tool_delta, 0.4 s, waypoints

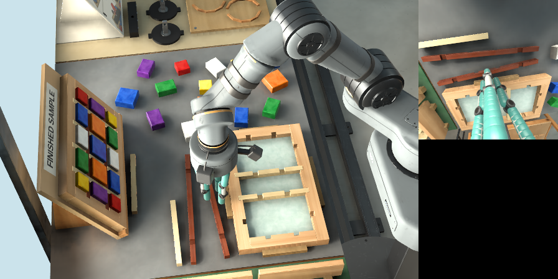R -16 1308 828, 1 100 0, -67 0 74, 24. Base. Camera 1351, -2 80 60, 100 2 0

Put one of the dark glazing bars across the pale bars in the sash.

R501501518500500500503
